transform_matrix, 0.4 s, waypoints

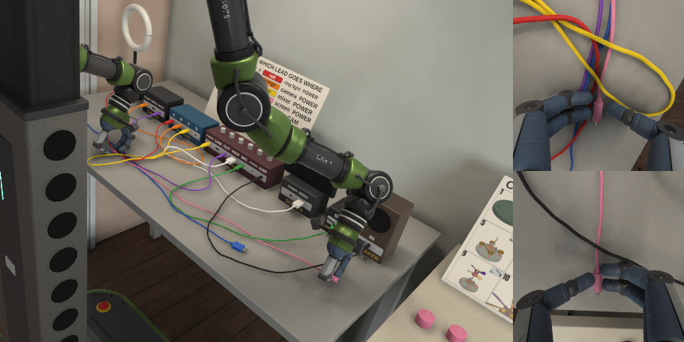R 307 -527 20, 0 0 -100, 99 14 0, 6, tips 0 -13 128, 12 10 130, -12 11 130. L 224 211 2, 0 0 -100, -99 -11 0, 17, tips 0 18 129, 12 -16 130, -12 -16 130. Base. Camera -494 -842 742, 70 51 -50, 66 -73 18
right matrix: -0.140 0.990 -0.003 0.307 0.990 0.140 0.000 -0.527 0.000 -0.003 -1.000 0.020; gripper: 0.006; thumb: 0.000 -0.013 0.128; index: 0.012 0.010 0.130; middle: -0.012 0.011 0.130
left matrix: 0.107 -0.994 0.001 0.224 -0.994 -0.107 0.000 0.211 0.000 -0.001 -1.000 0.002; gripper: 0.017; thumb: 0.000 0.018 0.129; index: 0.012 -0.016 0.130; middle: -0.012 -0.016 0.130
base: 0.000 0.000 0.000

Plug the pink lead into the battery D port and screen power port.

right matrix: -0.140 0.990 -0.003 0.307 0.990 0.140 0.000 -0.528 0.001 -0.003 -1.000 0.020; gripper: 0.000; thumb: 0.000 -0.011 0.127; index: 0.012 0.006 0.128; middle: -0.012 0.008 0.129
left matrix: 0.107 -0.994 0.000 0.224 -0.994 -0.107 0.000 0.213 0.000 0.000 -1.000 -0.004; thumb: 0.000 0.016 0.129; index: 0.012 -0.015 0.130; middle: -0.012 -0.015 0.130
